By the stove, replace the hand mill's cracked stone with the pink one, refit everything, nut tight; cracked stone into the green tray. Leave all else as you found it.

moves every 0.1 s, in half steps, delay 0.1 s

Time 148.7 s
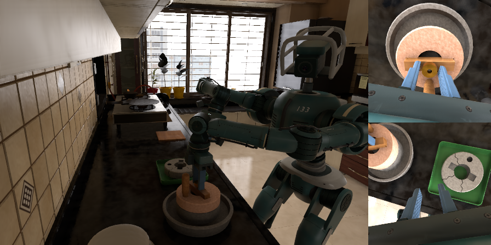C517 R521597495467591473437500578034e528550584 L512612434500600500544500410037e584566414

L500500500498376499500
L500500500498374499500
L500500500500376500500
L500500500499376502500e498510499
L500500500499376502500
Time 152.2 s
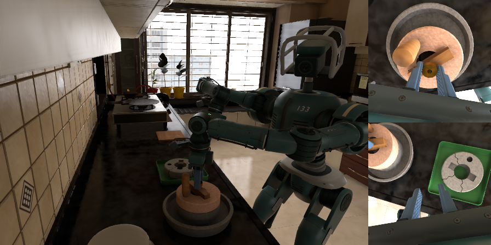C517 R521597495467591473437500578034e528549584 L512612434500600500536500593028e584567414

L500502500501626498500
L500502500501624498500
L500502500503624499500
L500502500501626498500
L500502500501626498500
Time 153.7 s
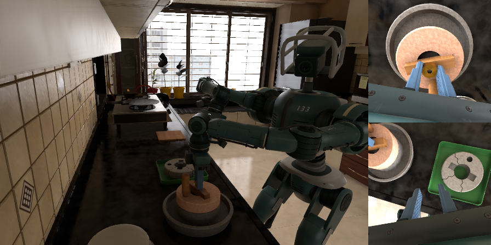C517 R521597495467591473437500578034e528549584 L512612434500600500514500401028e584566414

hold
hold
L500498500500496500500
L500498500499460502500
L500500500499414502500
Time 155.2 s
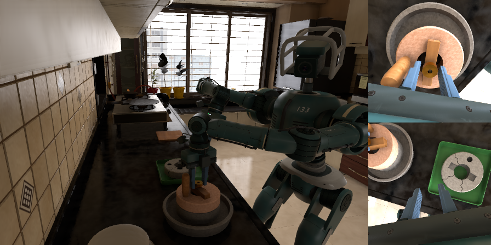C517 R521597495467591473437500578034e528550584 L512613434500600500576500566036e584567414

L500500500499378502500
L500500500499380502500
L500500500498380499500
L500500500498378499500
L500500500500378500500
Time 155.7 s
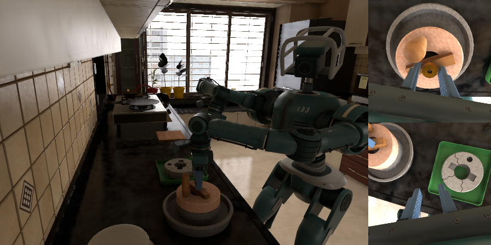C517 R521597495467591473437500578034e528550584 L512612434500600500488500599036e584567414

L500500500500380500500
L500500500500378500500
L500502500498382499464
L500502500498418499500
L500500500500464500500
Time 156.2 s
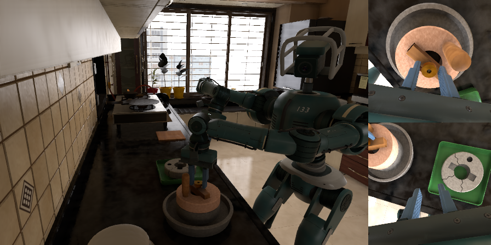C517 R521597495467591473437500578034e528550584 L512613434500600500407500536036e584568414

hold
L499500502500504500500
L499500502500540500500
L499500502502586501500
L499500502502616501500
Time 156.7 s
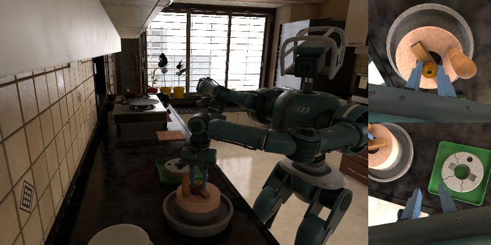C517 R521597495467591473437500578034e528550584 L512613434500600500408500538028e584567414

L499500502502624501500
L500500500502624501500
L502500501502624501500
L502500501503624499500
L502500501503624499500
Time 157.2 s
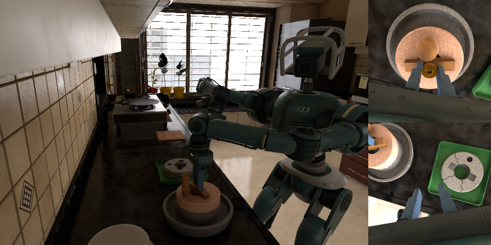C517 R521597495467591473437500578034e528550584 L512613434500600499481501598028e584567414

L500500500503624499500
L501500498503624499500
L501500498501624498500
L501500498501622498500
L501500498501622498500
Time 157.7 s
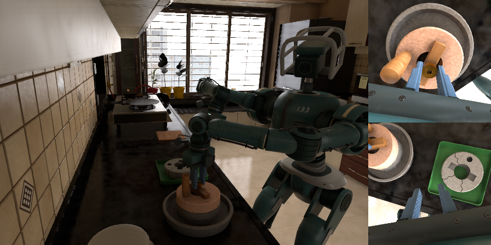C517 R521597495467591473437500578034e528550584 L512613434499600500580501560028e584566414

L501500498501622498500
L499500497501624498500
L499500497501622498500
L499500497501602498500
L499500497501576498500
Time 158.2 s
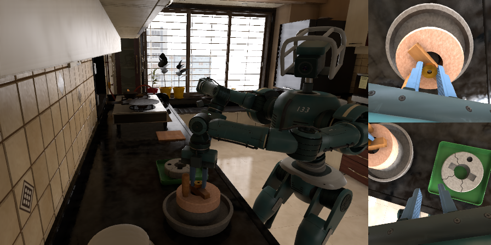C517 R521597495467591473437500578034e528550584 L512613434499600500590501456028e584566413

L498500499498560499500
L498500499498556499500
L498500499500556500500
L498500499500556500500
L498500499500556500500
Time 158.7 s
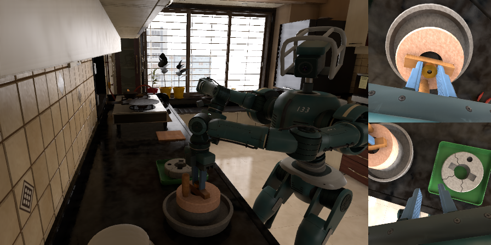C517 R521597495467591473437500578034e528550584 L512613434500600500546500411028e584566414

L498500499500554500500
L498500499500538500500
L498500499500518500500
L500500500
hold
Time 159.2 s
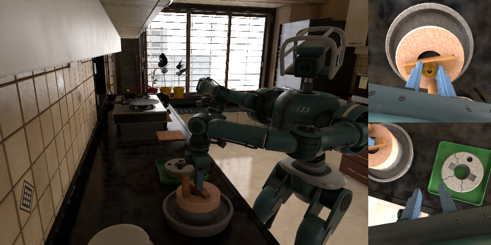C517 R521597495467591473437500578034e528550584 L512613434500600500516500401028e584566414

L500500500500500500510
L500500500500500500509
hold
hold
hold
L500486500
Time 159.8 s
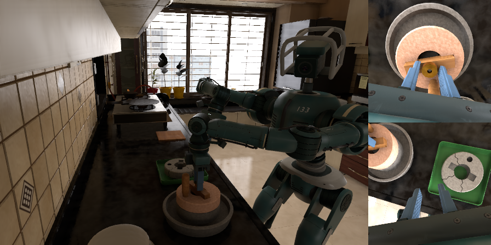C517 R521597495467591473437500578034e528550584 L512613434500600500516500401037e584566414

L500466500500500500523
L503446495498496503500
L509436489498488508500
L523440467497478514500
L542452446496472519500e554492425
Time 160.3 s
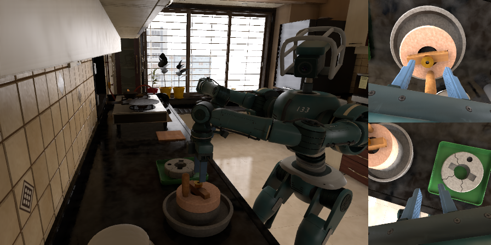C517 R521597495467591473437500578034e528550584 L514600431494600498524500403060e588560409

L555470430497468521500e573504410
L561484424497466521500
L563492421497466521500
L563496421497468521500
L562496422496468519500
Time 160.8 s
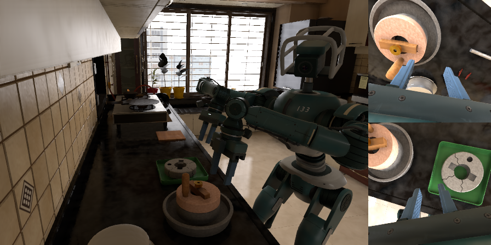C517 R521597495467591473437500578034e528550585 L530595411476597491551505414060e610561388

L560494426496470519500
L550490439497474517500
L536490456498482512500
L518494476499490506500
hold
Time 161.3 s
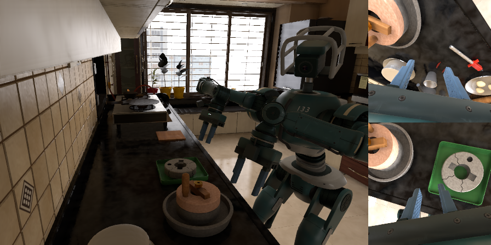C517 R521597495467591473437500578034e528550584 L542593397466593483566511426060e627563380

hold
hold
hold
hold
hold
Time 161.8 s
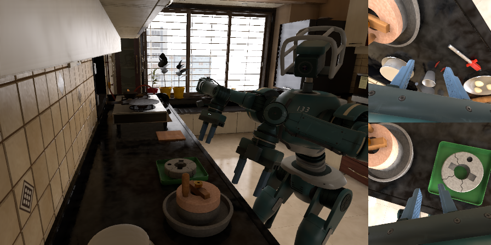C517 R521597495467591473437500578034e528550584 L542593397466593483567511426060e627563380

hold
hold
hold
hold
hold
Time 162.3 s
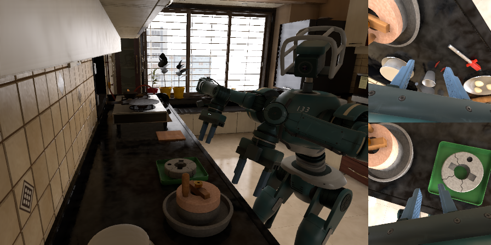C517 R521597495467591473437500578034e528550584 L542593397466593483566510426060e627563380

done
